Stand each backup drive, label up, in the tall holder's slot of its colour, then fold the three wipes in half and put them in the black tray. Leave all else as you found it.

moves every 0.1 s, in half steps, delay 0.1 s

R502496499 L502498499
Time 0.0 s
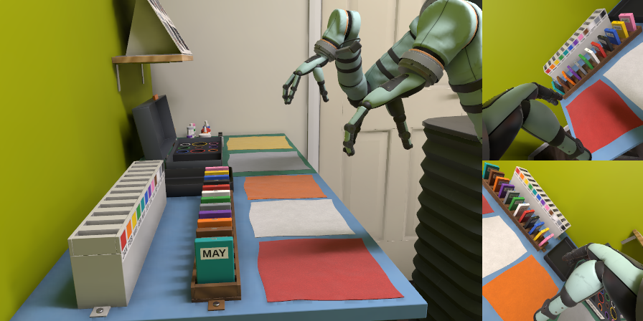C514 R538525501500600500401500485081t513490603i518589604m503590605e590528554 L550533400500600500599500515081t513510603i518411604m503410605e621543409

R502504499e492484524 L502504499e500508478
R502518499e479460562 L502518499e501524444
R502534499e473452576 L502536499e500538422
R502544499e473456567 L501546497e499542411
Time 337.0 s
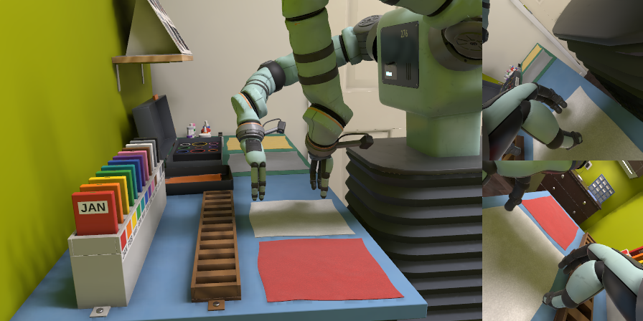C514 R506570454500600500501500400045t513511605i518568605m503568606e520512548 L540570454499600500502500400045t513489604i518432605m504432605e525457410

R514538488e502518490 L513538489e489550481
R505536497500500500500e510522488 L504536498e490542494
R501526502 L503526501
R504520503 L504518503
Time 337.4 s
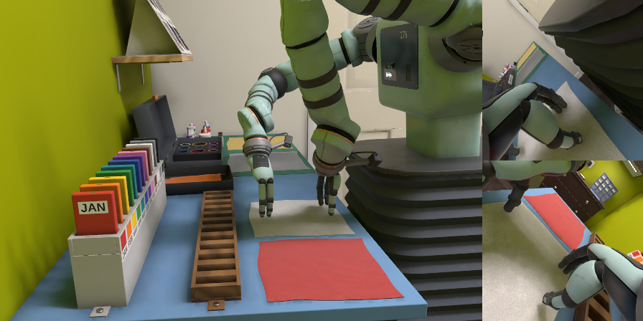C514 R508578451500600500501500400045t513511605i518568605m503568606e521517544 L542578452500600500502500400045t513489604i518432605m504432605e522468405

R504512500 L503512501
R502506499 L503506501
R500504500 L503504501e500514487
Le500508482
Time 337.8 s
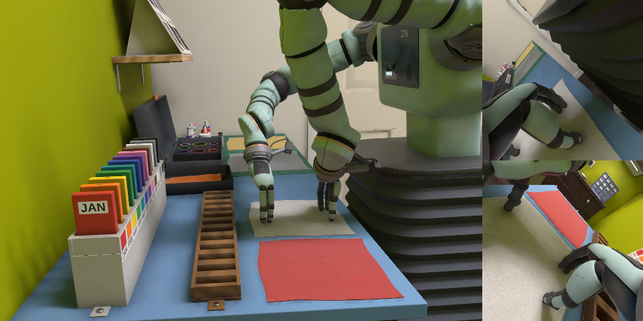C514 R508581451500600500502500400044t513511605i518568605m503567605e522519543 L543581452500600500501500400044t513489604i518432605m503432605e522471405

Rm500501500
R501500502 Lm500499500
hold
Rt500503499i500497500m500498500 Lt500496500i500503500m500502500
Rt500505500i500495500m500495500 Lt500494500i500505500m500504500
hold
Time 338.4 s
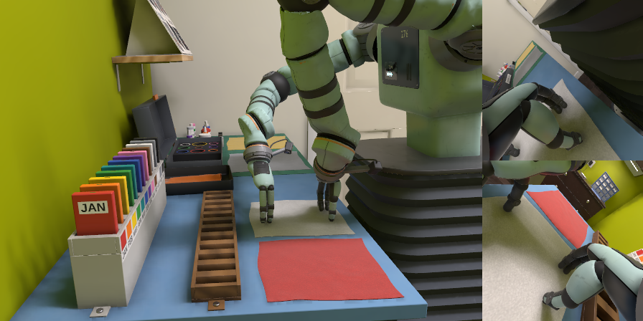C514 R508581451500600500502500400043t513512604i518568605m503567605e522519543 L543581452500600500502500400043t513489604i518433605m504433605e522472403

Rt500505500i500495500 Lm500504500
Ri500495500m500495500 Lt500495500i500505500m500504500
Rt500505500i500495500m500495500 Lm500504500
Ri500495500m500495500 Li500505500m500504500
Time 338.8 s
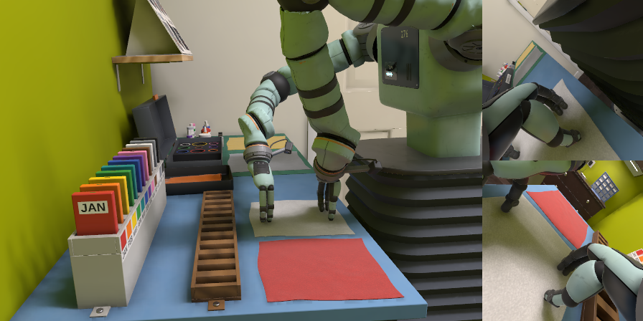C514 R508581451500600500502500400036t513515605i518563605m503563605e522519543 L543581452500600500502500400036t513485604i518435605m504438605e522472403

Rt500504500i500495500m500495500 Lt500496500i500505500m500504500
Rt500505500i500494500m500495500 Lt500495500i500505500m500504500
Rt500506500i500494500m500495500 Li500506500m500504501
Ri500493500m500495500 L501500497t500495500i500502500m500504501
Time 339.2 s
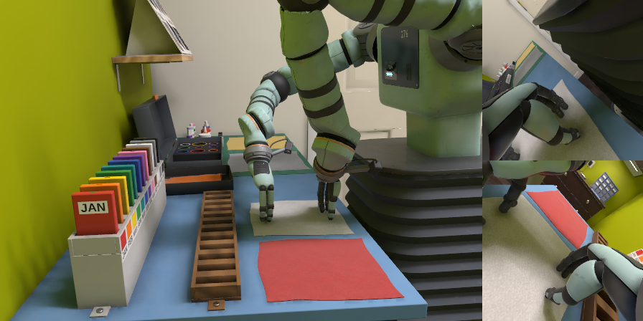C514 R508581451500600500501500400028t513519605i518561606m503558605e522519543 L543581452500600500502500400030t513482605i518436606m504443605e522472403

Rt500506500i500498500m500495500 Lt500495500m500505500
Rt500505500i500498499m500495500 Lt500495500m500506500
Rt500505500m500495500 Lt500495500
Rt500506500i500498499m500495500 Lt500495500m500506500
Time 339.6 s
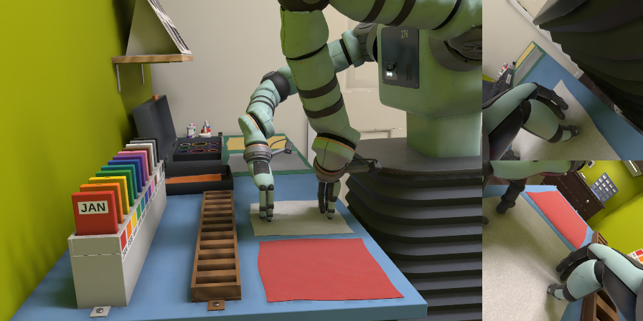C514 R508581451500600500501500400019t513524605i518560606m503552605e522519543 L542581452500600500501500400024t513478605i518436606m504447606e522472403

Rt500506500m500494500 Lt500494499m500502499
Rt500507500m500494500 Lt500495500
R502502499t500508499m500494500 Lt500495500
Rt499503499m500494500 Lt500496500
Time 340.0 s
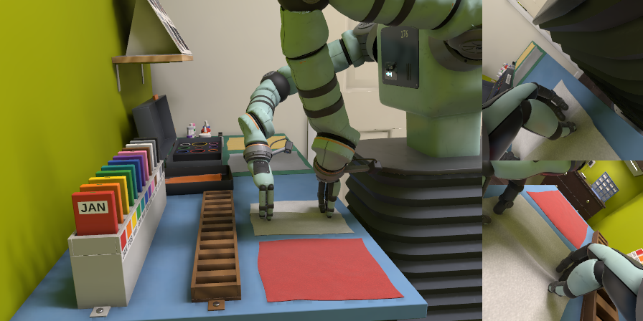C514 R508581452500600500501500400012t513527606i518559605m503546606e522519543 L542581452500600500501500400017t513472605i518437606m504449605e522472403

Rm500494499 Lt500495500
Rt500507498m500499499 Lt500494499
Rt501515496i500495499m500498498 Lt500494499
Rt502522492i500490497m500497497 Lt500496499i500502499
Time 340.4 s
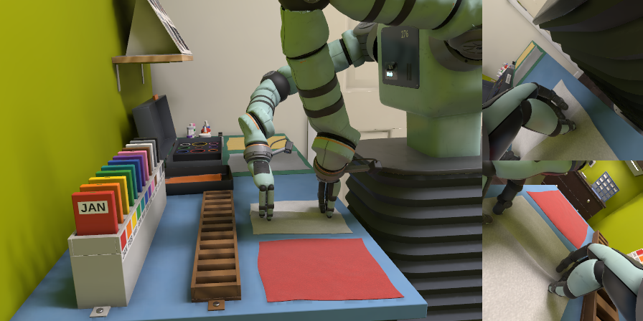C514 R508581452500600500501500400010t513527606i518559605m503540605e522519543 L542581452500600500502500400015t513470605i518436606m504449605e522472403

Rt502525490i500487496m501495497 Lt501490497i500507499m500503499
Lt502483493i500512497m500505498
Ri499495499 Lt502479491i500513497m500506497
Lm500506498
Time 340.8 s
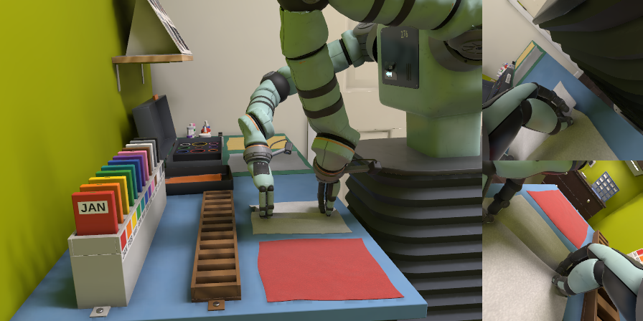C514 R508582452500600500502500400000t515538603i518550603m504541604e522519543 L542581452500600500502500400000t513460602i518445604m503451604e522472403

Lt501490495
hold
Li499507498
Rm500494497 Lt501491496
Lm500505498
R503496501 L503496501
R503492501 L503492501
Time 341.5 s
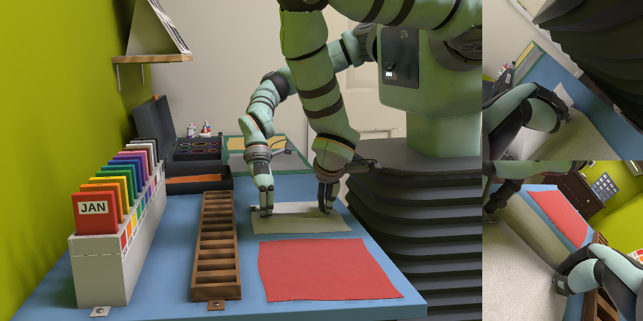C514 R508581452500600500502500400000t516539602i517551604m505541604e522519543 L542581452500600500502500400000t513456601i517446604m503453604e522472403

R502490499 L502490499t502490495i500508498
R502488499 L500490500m501504498
R503488501 L500490500
R503486501 L501488502t501493497m501503499
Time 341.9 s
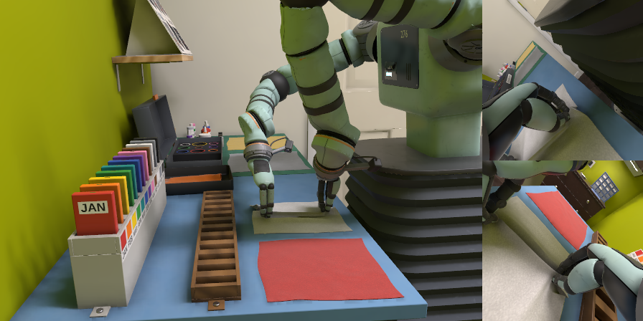C514 R508580452500600500501500400000t516539602i517551604m505541605e522519544 L542580452500600500501500400000t514453600i517448604m503455603e522470403

R503486501i500494498 L503486501
R504484503 L502484499t499512505i500498501m500498502
R504482503 L500484500t499508505i500501501m500501502
R504482500 L501484502m500502502
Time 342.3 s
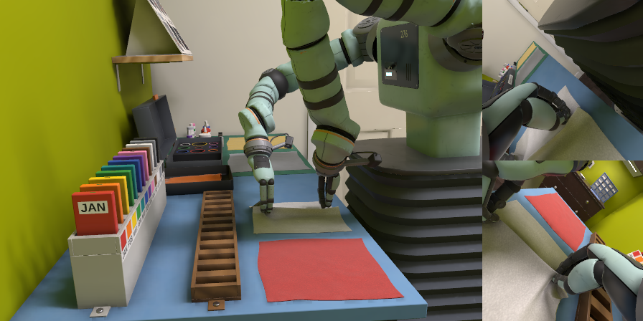C514 R509578452500600500501500400000t516539602i517551604m505541605e521517544 L542577452500600500502500400000t514453600i518447604m504456604e523468403

R503482501 L501482502i500503501m500503501
R504482503 L500480500t499504501i500504500
R504482503 L500482500i500505500
Lt499503500i500506500
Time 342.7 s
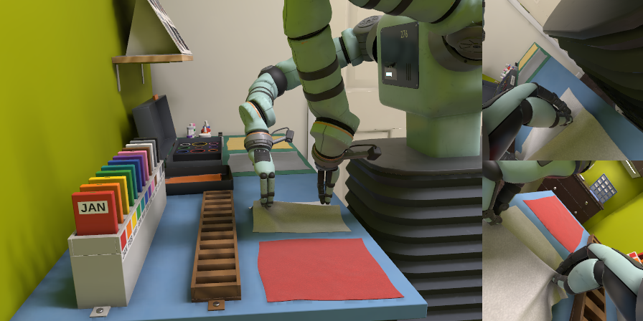C514 R509574452500600500501500400000t516539602i517551604m505541605e521515545 L542574452500600500502500400000t514460604i518449606m504458606e524464402

Li500505500
Li500506500
Lt499497499i500503499m500501499
Li500503498
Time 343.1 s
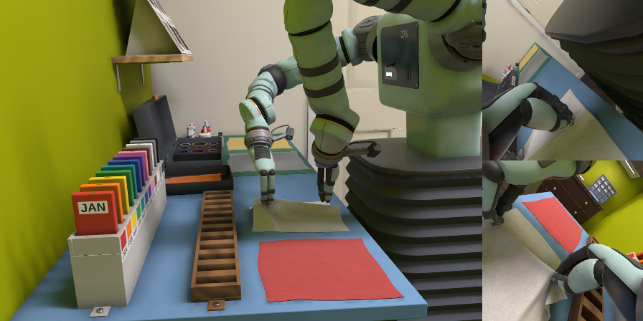C514 R509573452500600500501500400000t516539602i517551604m505541605e520514546 L542573452500600500502500400000t514463605i518454606m504458605e524463402

Lt500497499
Li500502498
Lt500496499i499503499
hold
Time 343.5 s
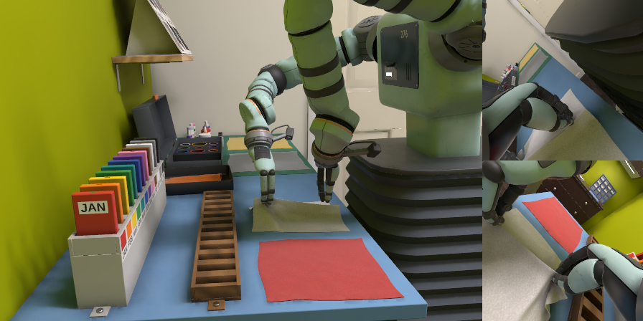C514 R509573452500600500501500400000t516539602i517551604m505541605e520514546 L542573452500600500502500400000t513463604i518454605m504459605e524463402

Lt500498499i499503499m500499500
Lt499505500i500497500m500493501
L502498499500502500500t499514501i500490500m500485502
Lt499518500i500487499m500487500
L502498499t500514500i500490500m500488500
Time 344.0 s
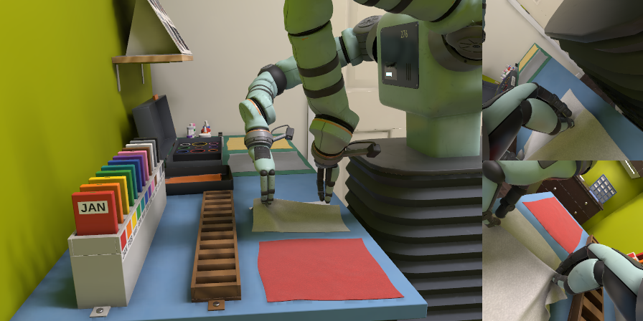C514 R509573452500600500501500400000t516539602i517551604m505541605e520514545 L541573451500600500501500400008t513469605i518449606m504449606e524463402

Lm500494499
L502500499i500498500
hold
L503502501
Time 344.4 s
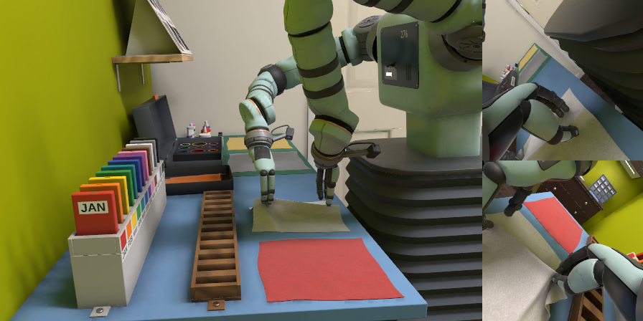C514 R509573452500600500501500400000t516539602i517551604m505541605e520514545 L541573451500600500501500400026t513480604i518441605m504441605e524464401

L503504501
L503506501
L503508501
L503510501
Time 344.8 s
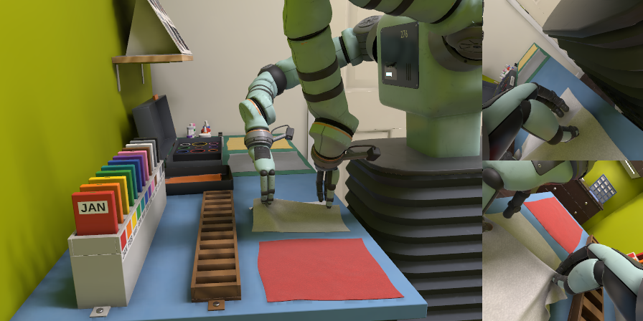C514 R509573452500600500501500400000t516539602i517551604m505541605e520514545 L542575451500600500501500400026t513480605i518441605m504441605e524465401

L502514499
L502516499
L503518501
L503514501
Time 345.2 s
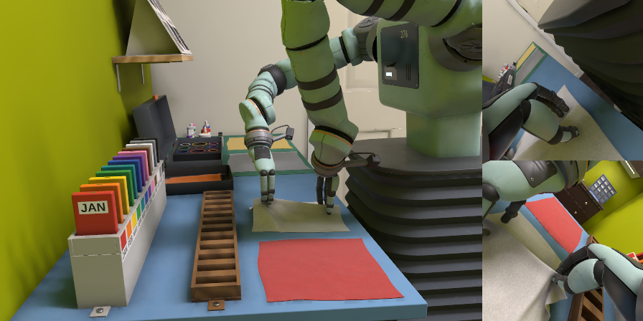C514 R509573452500600500501500400000t516539602i517551604m505541605e520514545 L542578451500600500501500400026t513480605i518441605m504441605e523468402

hold
hold
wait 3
L499498503
hold
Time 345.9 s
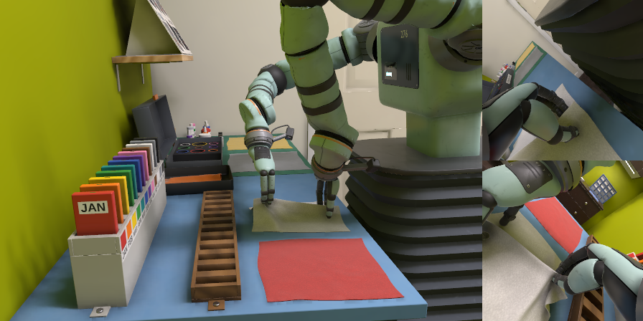C514 R509573452500600500501500400000t516539602i517551604m505541605e520514546 L542580451500600500501500400026t513480605i518441605m504441605e522471403

hold
L503498501t500497500i500502500m500502500
Lt500494500i500505500m500505500
hold
Lt500495500i500505500m500505500
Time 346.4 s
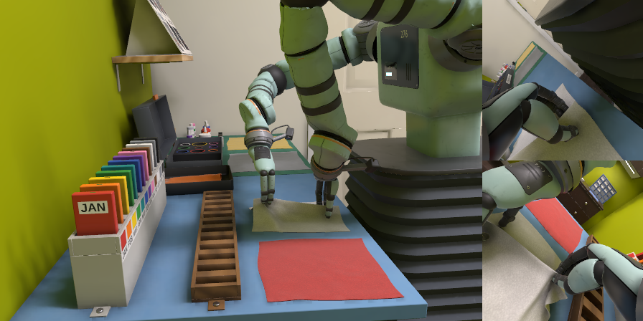C514 R509573452500600500501500400000t516539602i517551604m505541605e520514546 L541580452500600500501500400022t513478605i518443605m504443605e522471403

Lt500496500i500505500m500505500
Lt500496500i500505500m500505500
Lt500496500i500505500m500505500
Lt500495500i500505500m500505500
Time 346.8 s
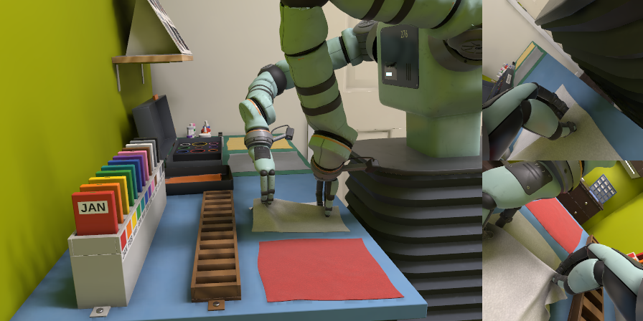C514 R509573452500600500501500400000t516539602i517551604m505541605e520514546 L541580452500600500501500400011t513472605i518449605m504449605e522471403

Lt500495500i500505500m500505500
Lt500495500i500505500m500505500
Lt500495500i500506500m500506500
Lt500494500i500506499m500506500
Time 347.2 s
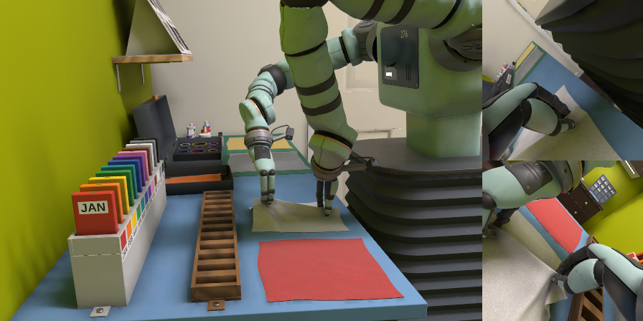C514 R509573452500600500501500400000t516539602i517551604m505541605e520514546 L541580452500600500501500400001t513468605i518454606m504454606e522471403

Lt500493499i500507498m500506499
Lt500492497i500506498m500504498
Lt501483494i499511496m500507496
Lt502476490i498515494m501509495
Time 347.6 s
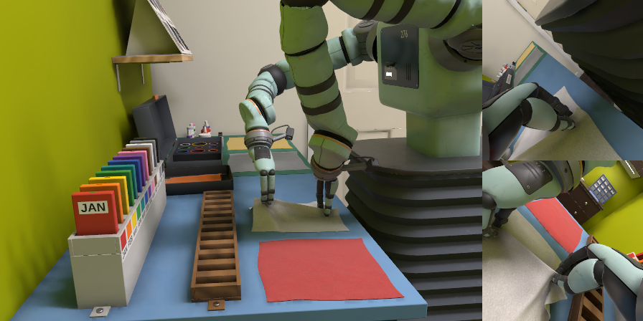C514 R509573452500600500501500400000t516539602i517551604m505541605e520514546 L541580452500600500501500400000t513468606i518456606m503457607e522471403

Lt503474489i497516493m501509495
Lt503474489i498516493
hold
hold
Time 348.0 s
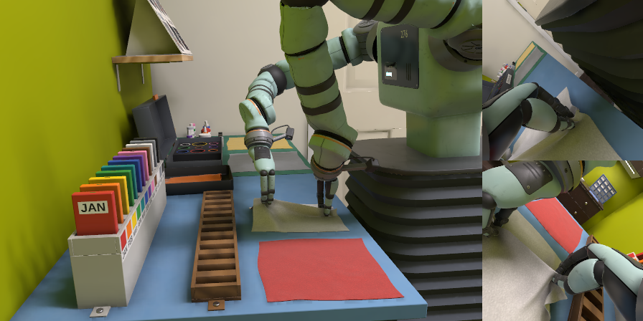C514 R509573452500600500501500400000t516539602i517551604m505541605e520514545 L541580452500600500501500400000t512467606i518457606m504458606e522471403

hold
L503496501
L503492501
L503492501
L502490499
L502488499
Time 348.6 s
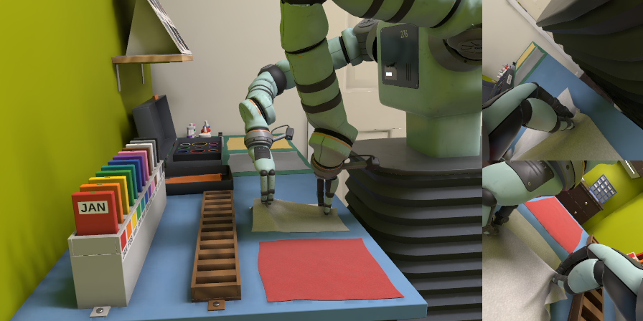C514 R509573452500600500501500400000t516539602i517551604m505541605e520514545 L541579452500600500501500400000t512467606i518457606m504458606e522470403

L501486502
L501484502
L500482500
L502482499
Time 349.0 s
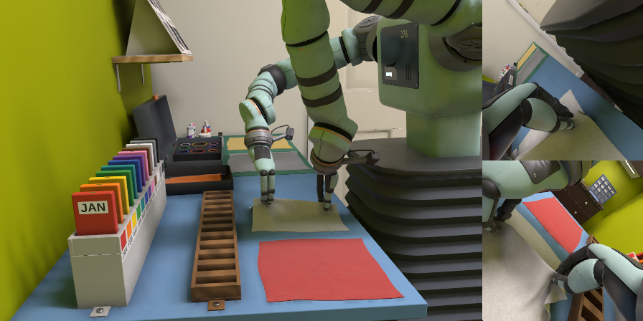C514 R509573452500600500501500400000t516539602i517551604m505541605e520514546 L541576452500600500501500400000t512467606i518457606m504458606e523467402

L503488501
hold
hold
R503494501 L503492501
R503492501500502500500 L503486501
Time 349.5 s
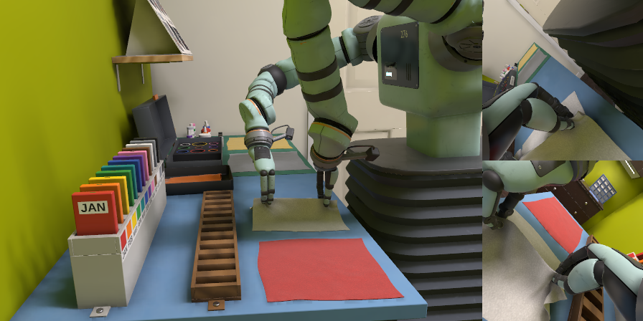C514 R509573452500600500501500400000t516539602i517551604m505541605e520514546 L541575452500600500501500400000t512467606i518457606m504458606e523465402

R503490501 L503484501
R503490501 L501482502
R502488499 L501480502
R502484499 L503478501
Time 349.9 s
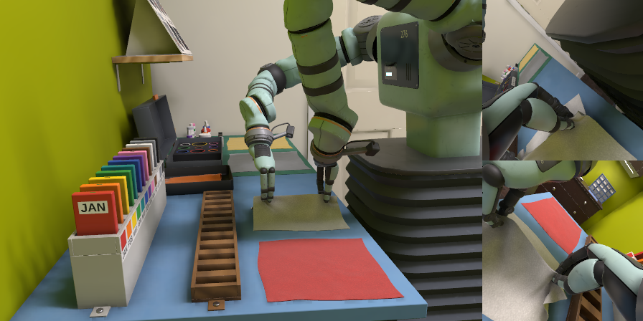C514 R509572452500600500501500400000t516539602i517551604m505541605e520514546 L541572452500600500501500400000t512467606i518457606m504458606e524462402

R503480501 L503478501
R503478501 L504476503
R501476502 L504474503
R501474502 L501474502
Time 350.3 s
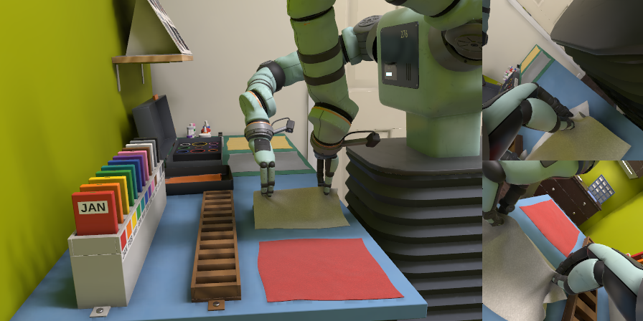C514 R509568452500600500501500400000t516539602i517551604m505541605e520511546 L541567452500600500501500400000t512467606i518457606m504458606e526457401

R503474501 L501474502
R502474499 L503474501
R502472499 L503476501
R503472501 L503476501
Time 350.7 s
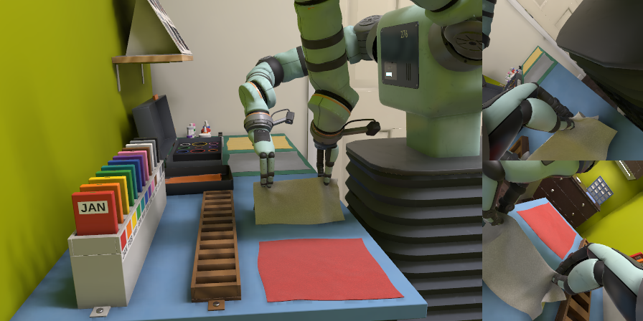C514 R509563452500600500501500400000t516539602i517551604m505541605e519508547 L541562452500600500501500400000t512467606i518457606m504458606e529452400

R501474502 L503476501e512484483
R499474503 L501476502e512486483
R501476502 L501478502e511486490
R501478502 L500478504e510484493
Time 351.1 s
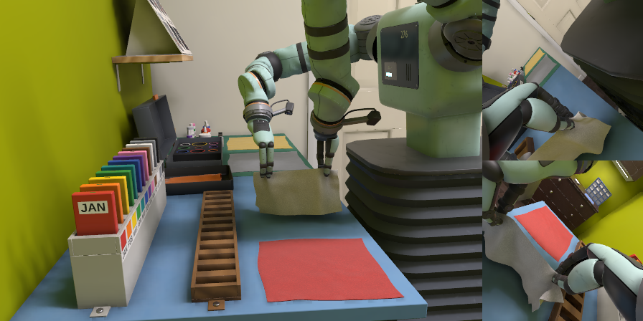C514 R509558453500600500501500400000t516539602i517551604m505541605e518505547 L541557452500600500501500400000t512467606i518457606m504458606e531448398

R499480503499500503500 L500478504499500503500e510486493
R497478504500500504500 L497478504500500504500e511484495
R495478504500500504500 L497480504500500504500e510486497
R494480505500500504500 L495482504500500504500
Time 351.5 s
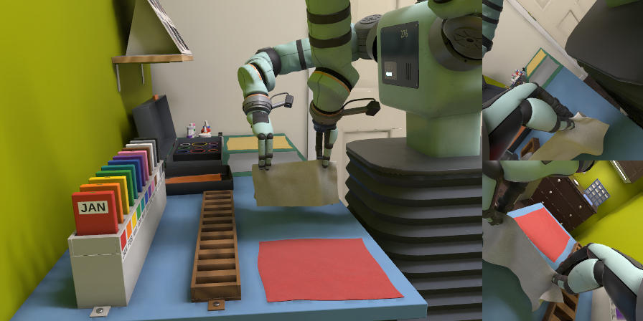C514 R508553453498600500501500400000t516539602i517551604m505541605e517502548 L540553453498600500501500400000t512467606i518457606m504458606e534444397

R494480505500500504500 L495480504500500504500
R495482504500500504500 L495482504500500504500
R497488504 L497488504
hold
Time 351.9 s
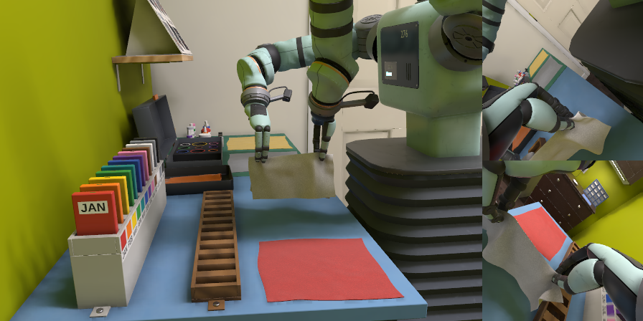C514 R506550454495600500501500400000t516539602i517551604m505541605e517499549 L539549454495600500501500400000t512467606i518457606m504458606e536440397

L503498501
R503498501
hold
hold
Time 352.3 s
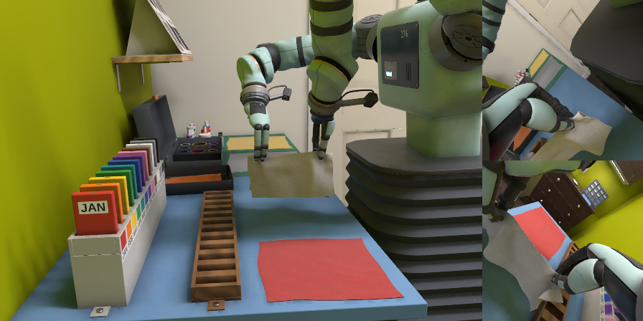C514 R506549454495600500501500400000t516539602i517551604m505541605e517499549 L538549454495600500501500400000t512467606i518457606m504458606e536440398

hold
hold
hold
hold
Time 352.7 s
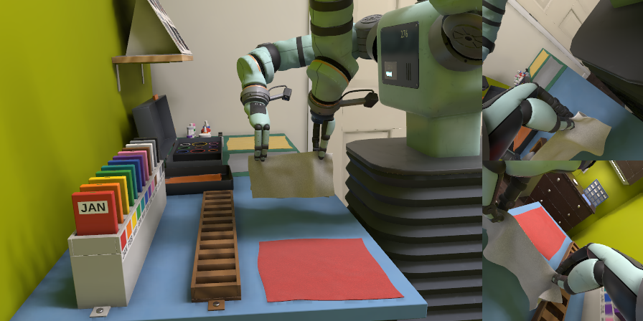C514 R506549454495600500501500400000t516539602i517551604m505541605e517499549 L538549454495600500501500400000t512467606i518457606m504458606e536440398

hold
hold
hold
R495496509 L495496507501500502500
R487494520501500502500 L487494515504500503500
